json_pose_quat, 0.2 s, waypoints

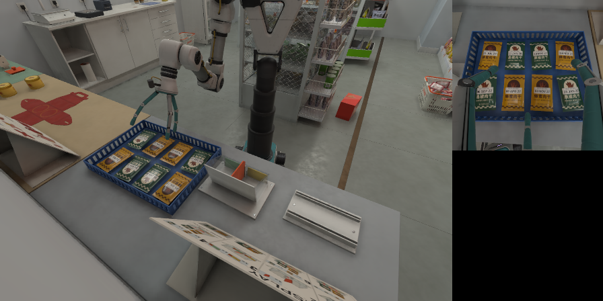R 494 -352 122, 49 -12 -87, -63 -73 -25, 170, tips 0 -81 202, 95 55 194, -72 42 203. Base. Camera 1068 83 617, -71 -21 -68, -26 97 -3
{"arm": {"position": [0.494, -0.352, 0.122], "rotation": [0.036, -0.895, 0.364, -0.257], "gripper": 0.170, "thumb": [0.000, -0.081, 0.202], "index": [0.095, 0.055, 0.194], "middle": [-0.072, 0.042, 0.203]}, "base": [0.000, 0.000, 0.000]}

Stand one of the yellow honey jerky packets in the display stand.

{"arm": {"gripper": 0.165, "thumb": [0.000, -0.075, 0.202], "middle": [-0.069, 0.040, 0.203]}}
